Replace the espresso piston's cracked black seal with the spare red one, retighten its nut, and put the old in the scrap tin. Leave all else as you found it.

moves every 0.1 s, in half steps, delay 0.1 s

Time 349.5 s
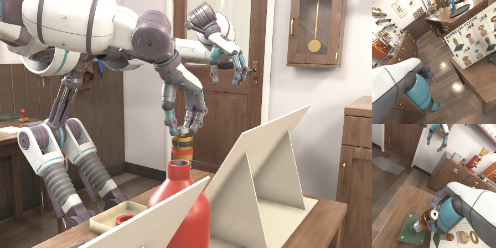C512 R496550472500600500571500570036t522530653i533586654m509586654e371473446 L534530574500600500417500556059t521482654i530402655m506402654e547510693

hold
Rt500502500i500499500m500498500
Rt500505500i500496500m500495500
Rm500495500
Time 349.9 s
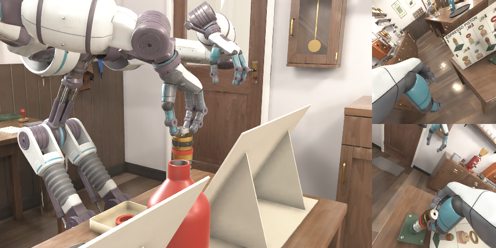C512 R496550472500600500571500570034t522531653i533585654m509585654e371474446 L534529574500600500417500556059t521482654i530402655m506402654e547510693

Rt500504500i500496500m500495500
Rt500499500i500496500m500495500
Ri500496500m500499500
Ri500495500
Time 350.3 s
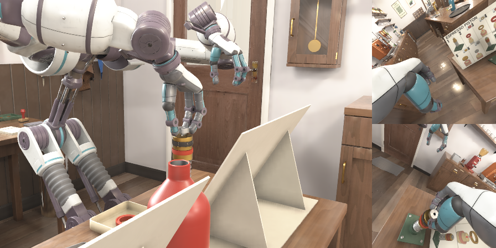C512 R496550472500600500571499570027t522533653i533580655m509580655e371474446 L534529574500600500417500556059t521482654i530402655m506402654e547510693

Ri501500500m500499499
Rt501514497i499495498m500492497
Rt502524493i498490496m499488495
R500500500500492500500t502521494i498491497m499489496
R500500500498458501500t502522494i499490497m499488496
R500500500498422501500t502525492i499487496m499486495e569510497
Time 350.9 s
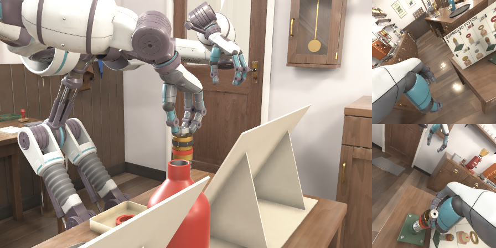C512 R496550472501600500569499572022t522536653i533578654m509579654e371474446 L534529574500600500417500556059t521482654i530402655m506402654e547510693

R500500500500402500500t502528490i498486495m500485493
R500500500500394500500t502531489i497485495m500484493e610506506
R500502500501392502500
R501502502499392503500i498485495e610496519
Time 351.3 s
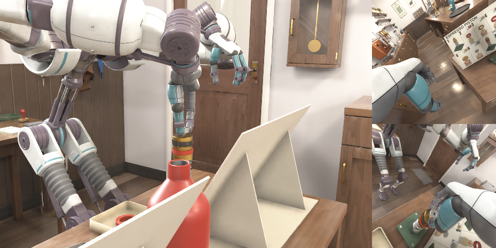C512 R496550472502600500509500600021t522536653i533577654m509578654e389476446 L535530573500600500417500556059t521482654i530402655m506402654e547510693

R501502502499392503500
R501502502497392503500e596490526
R499502503497390503500
R499502503496390501500e567464530
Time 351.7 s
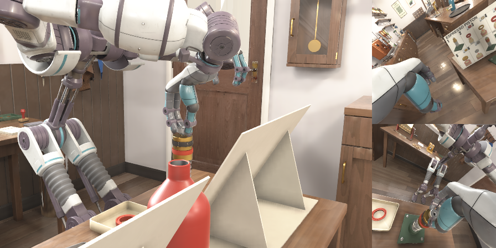C512 R496550472502600502434500575021t522536653i534577654m509578654e409476450 L535530573500600500417500556059t521482654i530402655m506402654e547510693

R498502501496392501500
R498502501496392501500
R498502501498390501500e511484509
R496502501497390499500
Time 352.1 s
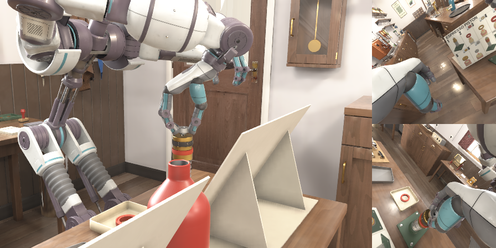C512 R496549472500600502400500504021t523536653i534577654m509577654e419471455 L535530574500600500417500556059t521482654i530402655m506402654e547510693

R496502501497392499500e478478497
R496502501497392499500t500532488i497487496
R496504501497390499500e447482487
R496502501499390498500
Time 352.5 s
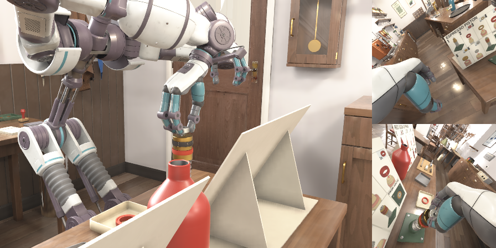C512 R497549472499600501429500430021t523536653i534577654m509577654e415467454 L535529574500600500417500556059t521482654i530402655m506402654e547510693

R496502499499392496500e410492478
R496502499501392496500i498485495
R496502499501390497500e380512476
R496502499501390497500
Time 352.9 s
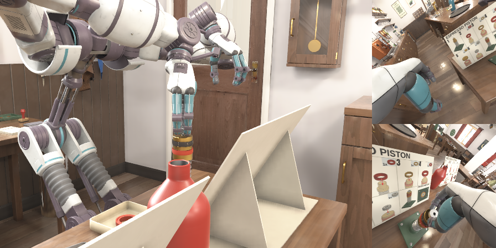C512 R497549472498600500502500400021t524536653i533578654m509577654e398465450 L534530574500600500417500556059t521482654i530402655m506402654e547510693

R496502499502396495500e370530484
R496502499502402495500
R496500499502410495500t499531488
R497500499503420497500e423528499
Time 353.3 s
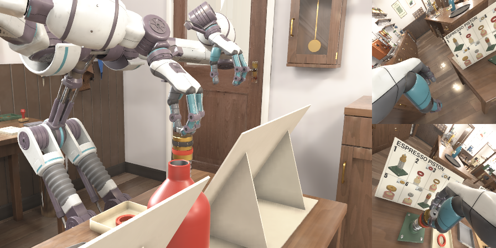C512 R496549472498600499571500430021t523536653i534578654m509578654e374470447 L534529574500600500417500556059t521482654i530402655m506402654e547510693

R497500499503426497500
R497500499503442497500
R497500499503472497500
hold
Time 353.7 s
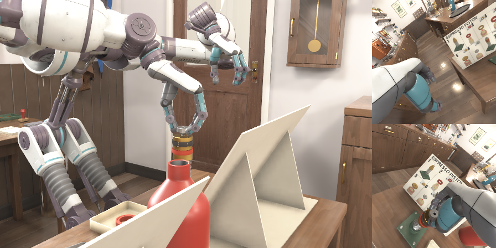C512 R496549472499600498597501477021t522537652i534578654m509579654e362475447 L534530574500600500417500556059t521482654i530402655m506402654e547510693

hold
R500496500502500499500
R499492498 L498500494
R499486498e496508499 L490502472500506500500
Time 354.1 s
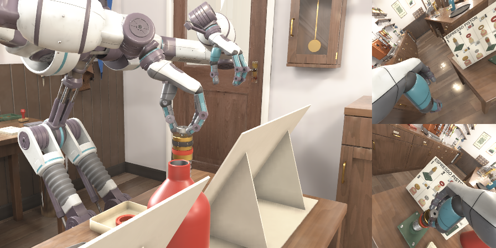C512 R496549472499600499598500480021t522537652i534578654m509579654e361475447 L534530574500600500417500556059t521482654i530402655m506402654e547510693

R496482501e491512499 L483506445500512500500
R483474506500504500500 L473508416500520500500
R467470514500506500500 L466510395500524500500
R437476526 L463510386500526500500
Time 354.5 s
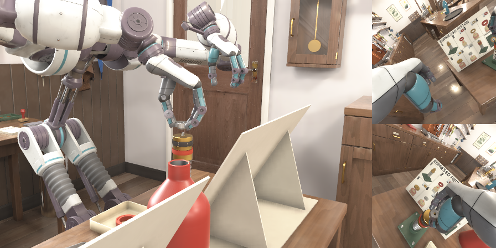C512 R495545473500600499598500479020t520537652i534577654m509579654e359476447 L531531563500600500422499563060t521482654i530402655m506402654e551512682

R412494534e415544512 L462510384499526498500e514510387
R403522538500504500500t503530489m499482492 L460510385499528498500e510506393
R409552536500514500500 L460508385497528499500e502508396
R443586524503528501500 L462510384498526501500e498512397
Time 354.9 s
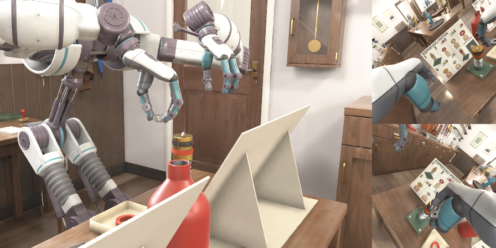C512 R478544480500600499597500476020t520537652i534577654m509579654e343484449 L523533538500600501436499577060t521482654i530402655m506402654e554514657

R479610512503536501500 L465512385498526501500e493510399
R497620503501534502500 L467514385498528501500e488510403
R503612501500530500500 L466512383496528501500e484504406
R505602502500520500500 L462512384496526501500
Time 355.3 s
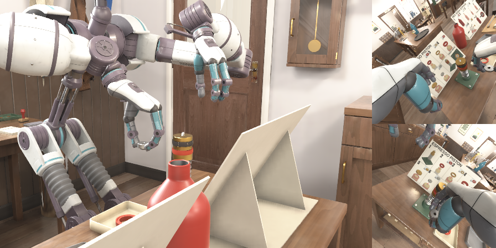C512 R471566483500600500589500454020t520537652i534577654m509579654e342490449 L515535513500600502453498588060t521482654i530401655m506402654e552516634

R506590504500510500500 L459514387497522499500
R505578502t504530489 L456518397497516499500
R504570501e532520495 L455522407496510499500
R504558501e526514495 L459522423496506501500
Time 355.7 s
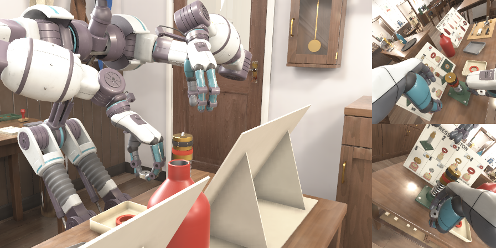C512 R471586483500600500584500446020t520537652i534577654m509579654e351495447 L506539489500600502468498595060t521482654i530401655m506402654e547517612

R503548501e518512496 L464520438
R499536503e508520499 L472516455
R500524500 L478512467
R500514500 L488508483
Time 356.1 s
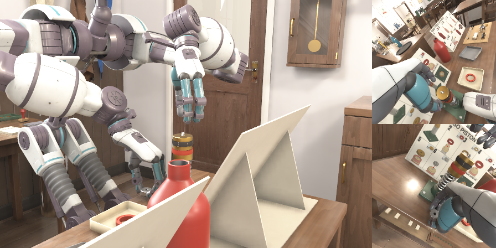C512 R472597483500600500584500446020t520537652i534577654m509579654e356499446 L498543475500600501471499596060t521482654i530401655m506402654e541518599

hold
Rt505530489 L503500501
hold
hold
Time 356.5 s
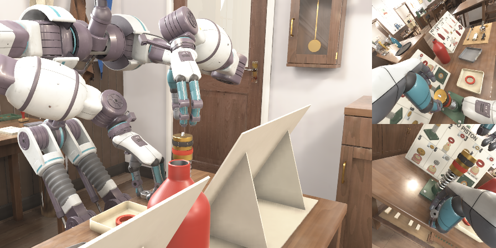C512 R472598483500600500584500446020t520537652i534577654m509579654e356500446 L496544472500600501471499596060t521482654i530401655m506402654e540519597

hold
Rt502516496i499493498m499491497 L501514502t500498500i500501500
Rt499500500i500499500m500499500 L501528504t500494499i500503500m500502500
Rt500499500i500501500m500501500 L501534504t500499500i500501500m500501500e501512508
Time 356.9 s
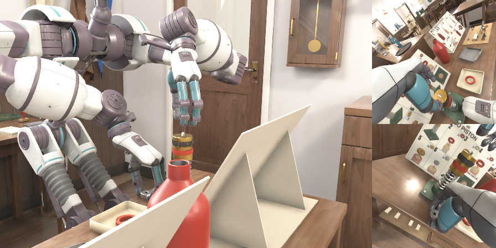C512 R472598483500600500584500446021t521536653i534577654m509579654e356500446 L496545472500600500471500596059t521482654i530402655m506402654e540520597

L501532502i500501500m500501500
Rt500500499i500501500m500501500 L500528500t500502500
Ri500502500m500501500 L500526500
Rt500496500i500506500m500506500 L502522499
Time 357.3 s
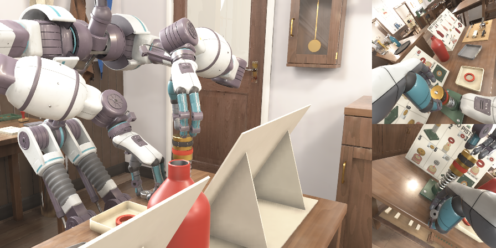C512 R472598483500600500584500446025t521534653i534579654m509580654e356499446 L496552473500600500471500596056t521480653i530403655m506403654e540523599

Rt500495500i499509500m500508500 L500518500
Rt501495500i499509500m500508500 L500510500
Rt501496501i499507501
Rt500500501i500504501m500504501
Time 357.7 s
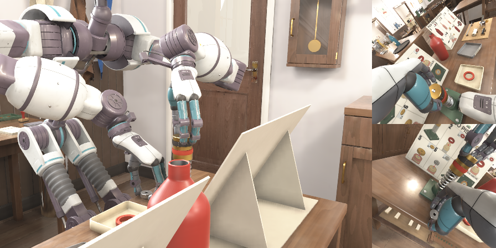C512 R472598484500600500584500446036t521529652i534586654m509586654e356499446 L496555473500600500471500596056t521480653i530403655m506403654e539525599

hold
Rt500498500i500507500m500506500 Lt500498500i500502500m500501500
R501498497t500494500i500511500m500510500 Lt500495500i500505500m500505500
R501492497t500490500i500514500m500514500 Li500505500
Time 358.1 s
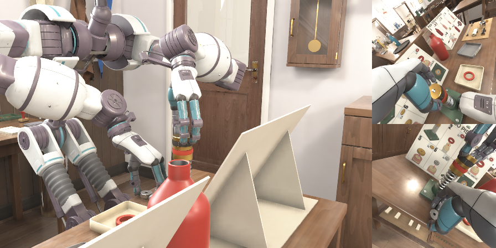C512 R472598484500600500584500446040t521528653i533589654m509589654e356499446 L496555473500600500471500596056t521480653i530404655m506403654e539525599

R502484499i500507500m500514501 Lt500496500i500506500m500505500
R502476499i500502500m500511501 Lt500501500i500506500m500505500
R501460497 Li500505500m500505500
R499444496i500497500m500497500 Li500501500m500505500
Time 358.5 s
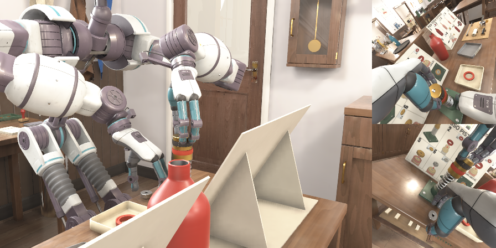C512 R472595484500600500584500446062t521519653i533600654m509604654e355499446 L496555473500600500471500596046t521477653i530410655m506410654e539525599

R495434493m500493500 Li500499500m500505500
R492432490 Lt500498500i500502500m499500500
R488430485m500496500 L500496500t500492499i500506499m500501499
R487430481 L500490500t501487498i500509498m500503498
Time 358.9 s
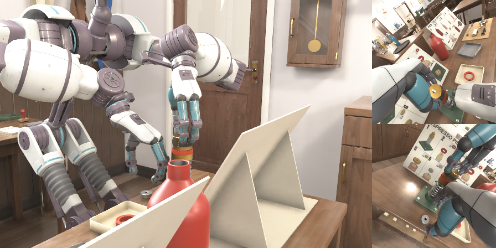C512 R471582482500600500584500446059t521518653i533598654m509599655e348495447 L496555473500600500471500596045t521478653i530411655m506413655e539525599

R484430478e458484512 L500484500t501485498i500510498m500504499
R484430478498500501500e460486512 L498478501
R484430478e462492511 L498476501t501485498i500510498m500505499
R486434477e466494512 L501472502
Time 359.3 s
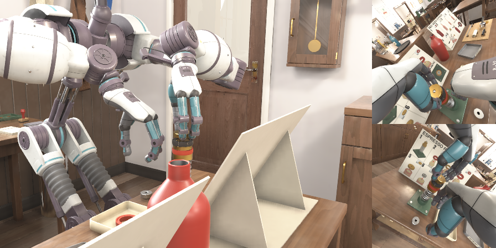C512 R468566478500600499584499446059t521518653i533598654m509597655e339492450 L496552473500600500471500596042t521476653i530413655m505413654e539524599

R492432477 L507460514i499511498
R501434478 L518454534
R522444484 L536462568
R545456491 L552472596e542492591
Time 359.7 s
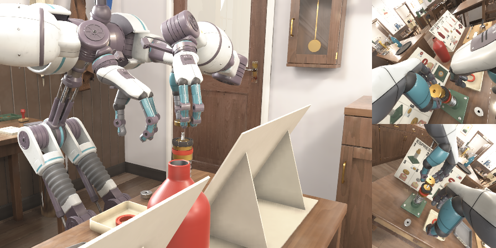C512 R466552473500600499584499446059t521518653i533598654m509597655e333491452 L498545476500600500471500596042t521476653i530413655m505414654e541520601

R563472497e566466482 L562482612e542496610
R570486499e574460481 L563486614e536498617
R570492501 L557488605502500499500e528496611
R567500504 L549490593e520496601
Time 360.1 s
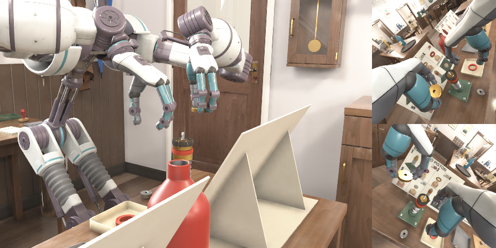C512 R478545471500600499584500446059t521518653i533598654m509597655e345485449 L510540499500600499471501596042t521476653i530413655m505414654e550519624

R561502504 L540490579e513496587
R556502502 L534490567e508496573
R545502501 L526494552e504498556
R535502503 L519496536e504498541
